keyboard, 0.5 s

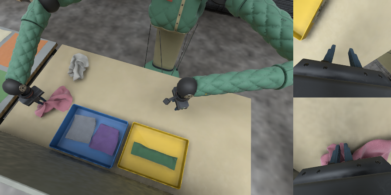R -643 830 316, 0 100 0, 56 0 83, 13. L 189 702 261, 0 100 0, -19 0 98, 42. Base. Camera 847, 3 92 40, 100 -4 0

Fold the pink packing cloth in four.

R> d4 r29 w1 x6
